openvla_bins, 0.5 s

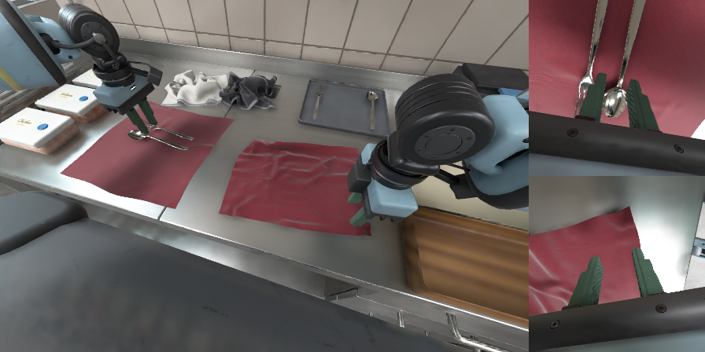R 177 64 370, -1 58 81, -16 80 -58, 36. L -311 -137 513, 0 58 81, -31 77 -55, 26. Base. Head 17 54. Camera 393, 0 -58 -81

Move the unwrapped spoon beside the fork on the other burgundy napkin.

128 128 128 128 128 128 84 132 144 141 128 126 126 60 128 128 128 128 128
